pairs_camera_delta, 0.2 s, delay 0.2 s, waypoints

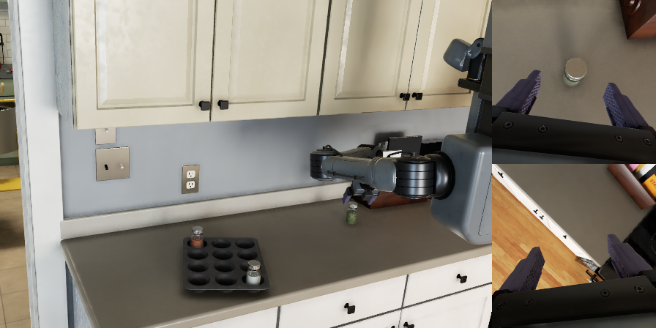R 946 -60 1827, -49 68 54, 18 -53 83, 94. L 441 144 2123, -15 55 82, 98 1 17, 94. Base. Camera 887, 6 -95 -31

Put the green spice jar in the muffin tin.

R: position x=+0 y=+0 z=+0 | L: position x=-5 y=+25 z=+37 | base forward=+0 left=+0 turn_left=+0.0
